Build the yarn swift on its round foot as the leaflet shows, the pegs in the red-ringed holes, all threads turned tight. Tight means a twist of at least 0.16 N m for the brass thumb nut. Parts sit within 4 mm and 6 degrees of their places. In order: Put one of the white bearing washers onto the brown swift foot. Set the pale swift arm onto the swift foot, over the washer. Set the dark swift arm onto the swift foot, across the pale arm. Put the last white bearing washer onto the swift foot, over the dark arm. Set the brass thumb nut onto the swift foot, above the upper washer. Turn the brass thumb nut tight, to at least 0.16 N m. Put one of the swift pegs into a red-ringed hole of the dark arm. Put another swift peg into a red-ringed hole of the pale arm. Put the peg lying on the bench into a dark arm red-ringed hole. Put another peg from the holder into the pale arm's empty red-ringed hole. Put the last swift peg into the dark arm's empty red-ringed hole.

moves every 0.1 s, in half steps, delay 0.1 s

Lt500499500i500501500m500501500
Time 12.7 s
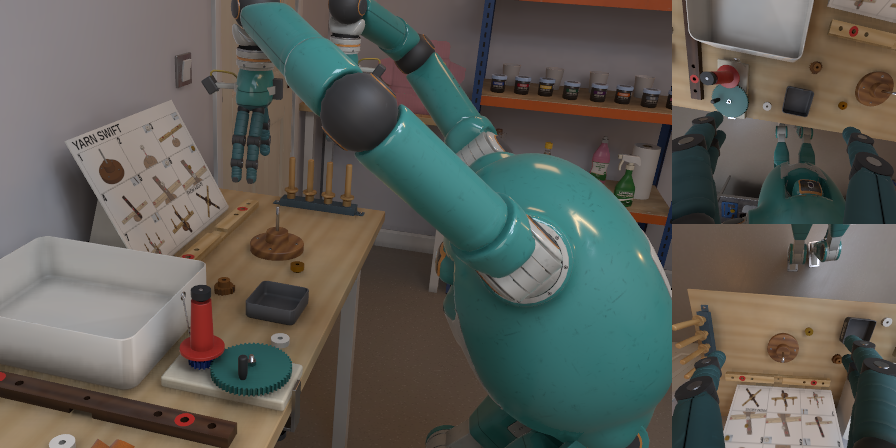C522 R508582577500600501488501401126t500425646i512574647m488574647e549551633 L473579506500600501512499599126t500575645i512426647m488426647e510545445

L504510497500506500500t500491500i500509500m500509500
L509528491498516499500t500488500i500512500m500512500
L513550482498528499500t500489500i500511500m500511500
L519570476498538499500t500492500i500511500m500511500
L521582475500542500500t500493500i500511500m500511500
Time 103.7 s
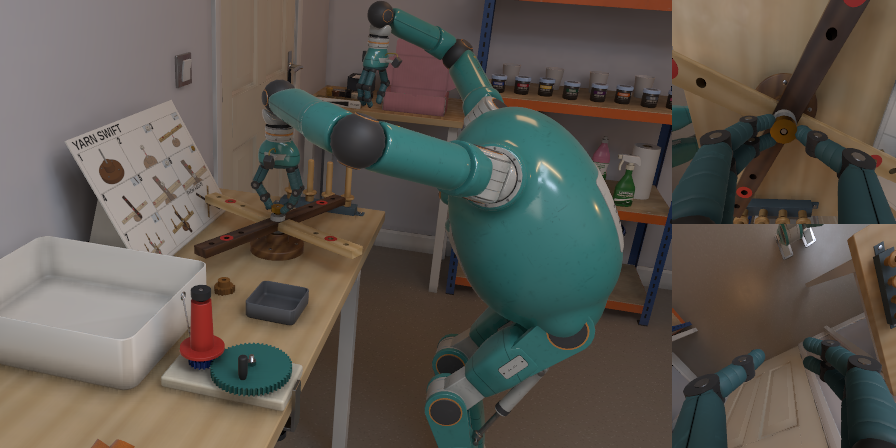C522 R534596717499600500438500422041t500470645i512529647m488529647e596565749 L477629585501600500407501537019t500520644i512483646m488485646e514574520

L500500504500620500500e496506503
L500500504501620498500
L500500504501618498500
L500500504501618498500e497506501
L502500505503618499500
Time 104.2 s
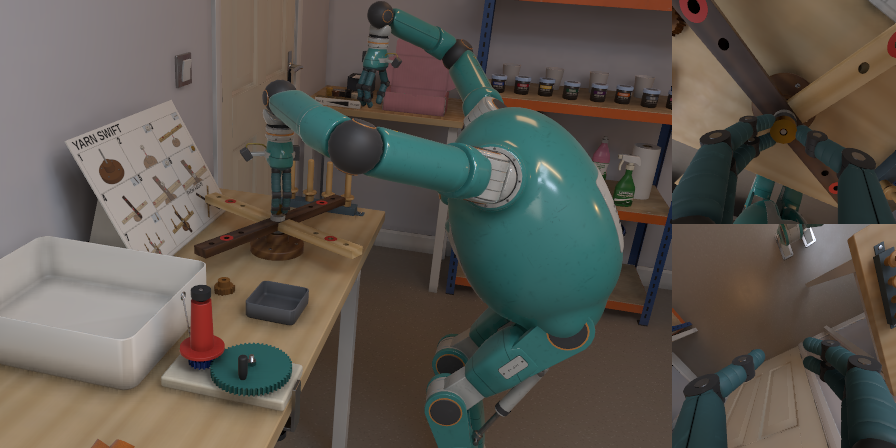C522 R534596717499600500438500422041t500470645i512529647m488529647e596565749 L477629585501600499479501598019t500520644i512483646m488485646e513577520

L502500505503618499500
L502500505501620498500e497506501
L504500506501620498500
L504500506501618498500
L505500504501618498500e497506501
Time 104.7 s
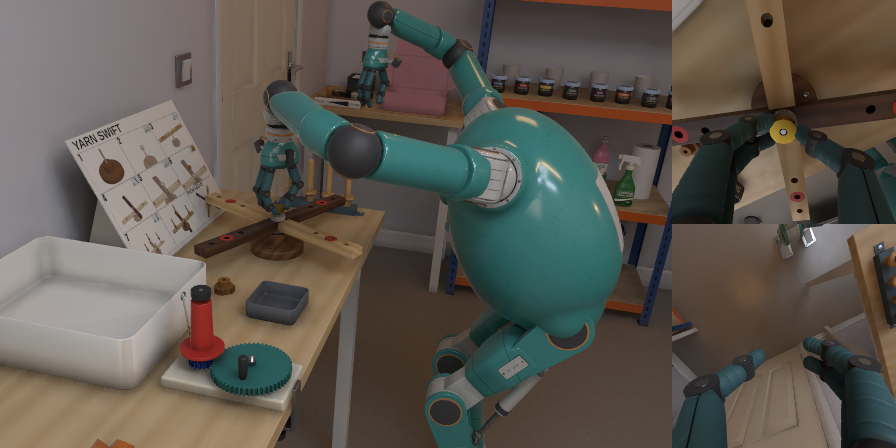C522 R534596717499600500438500422041t500470645i512529647m488529647e596565749 L478629584500600499584501555020t500520644i512482646m488484646e513578520

L505500504501620498500
L505500504502620496500
L503500504500620496500e500502500
L504500502499612497500
L505500503501570498500
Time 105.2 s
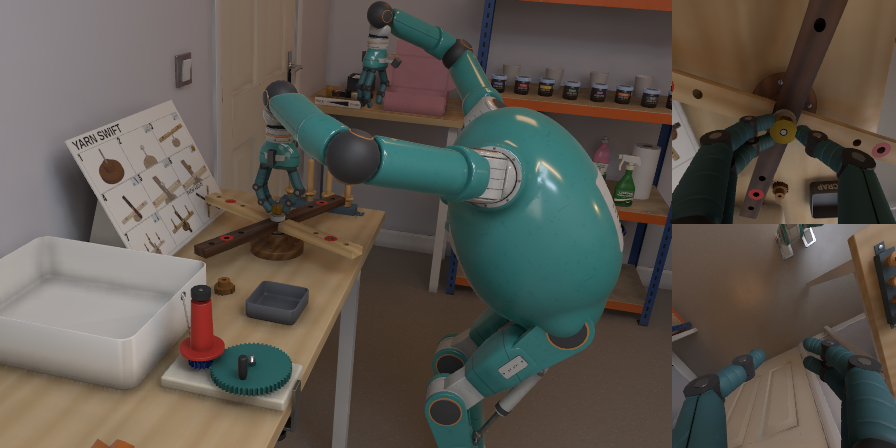C522 R534597717500600500438500422041t500470645i512529647m488529647e596566749 L477629584500600500587500450020t500520644i512483646m488484646e513580519

L505500503501526498500
hold
hold
L502500501500500500500
hold
hold
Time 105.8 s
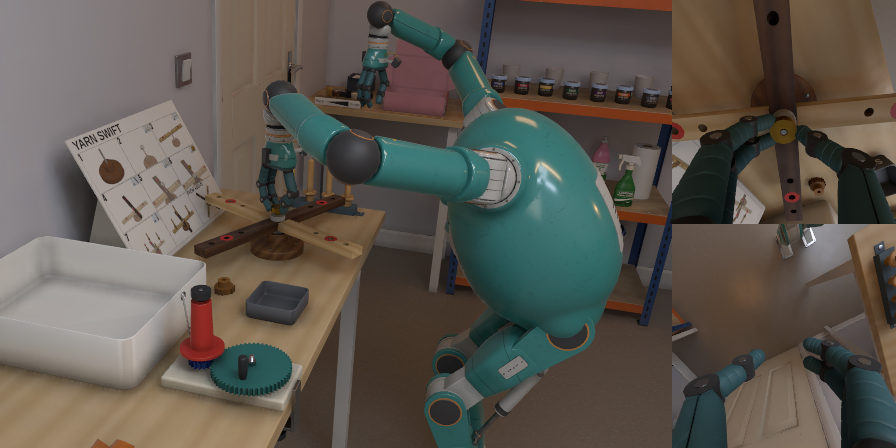C522 R534596718500600500438500422041t500470645i512529647m488529647e596566749 L477629584499600500567501426019t500520644i512483646m488485646e513581519

hold
L500500500500500500500
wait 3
Lt500480492
L504500502498498499500t500490497i500510497m500509497
L505500503499496497500t500501500i500500501m500500501
Lt500501500i500498500m500499500
L505500503498490499500t500502500i500497500m500498500
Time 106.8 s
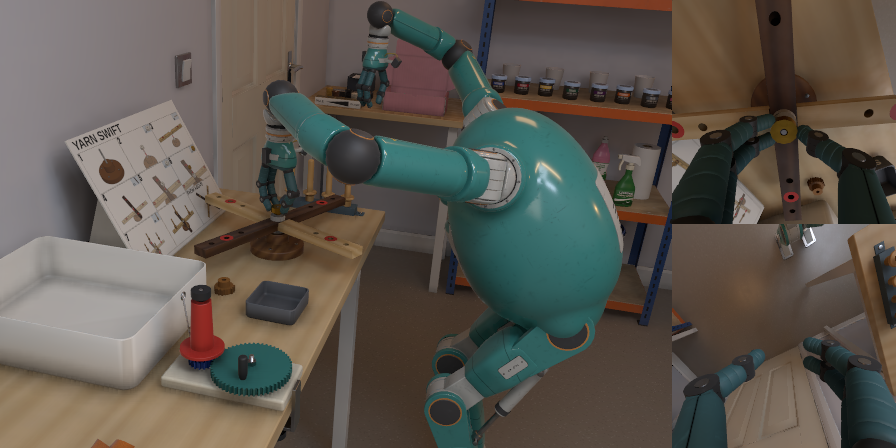C522 R534596718500600500438500422041t500470645i512529647m488529647e596566749 L477629584499600500568501427022t500522645i512482647m488484647e513580519

L505502503500450500500t500502499m500498499
L505502503500408500500
L504500502500386500500t500500499
L501500503499382502500t500498500e501490503
L499500502499382502500m500504499
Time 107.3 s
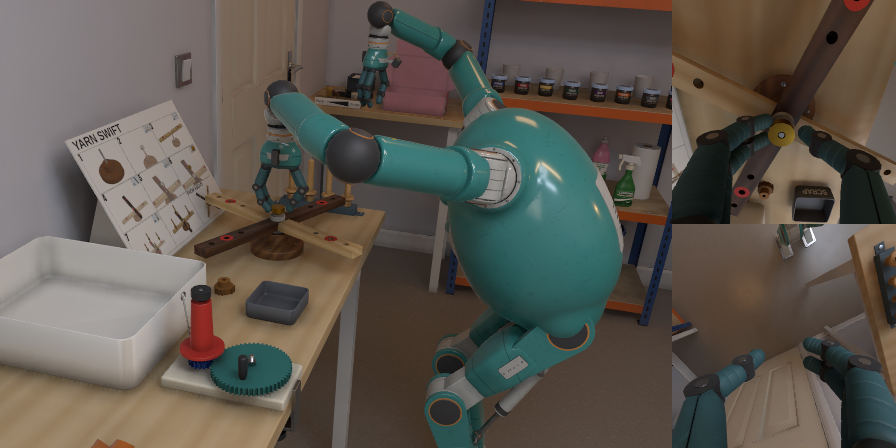C522 R534596718500600500438500422041t500470645i512529647m488529647e596566749 L478629585500600500597500476028t500524644i512479647m488478647e513580520

L499500502501382503500
L499500502501382503500t500499500m500505498e504488500
L499498502501382503500
L499498502500382500500m500505498
L501500503502382501500m500506498
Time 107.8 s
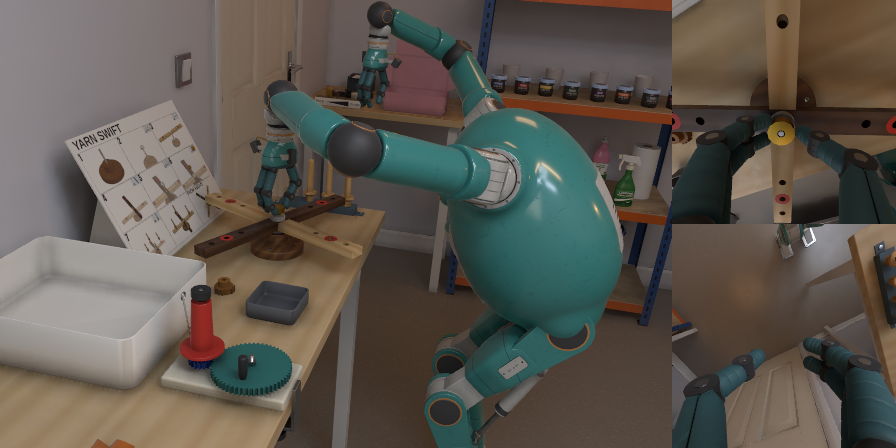C522 R534596718500600500438500422041t500470645i512529647m488529647e596566749 L477629585500600500558501582026t500522644i512479647m488479646e513577520

L499500502501382503500i500500499m500506499e501492503
L499500502499382502500
L499500502500382500500
L499500502502382501500m500506499e504488502
L497500501501382503500
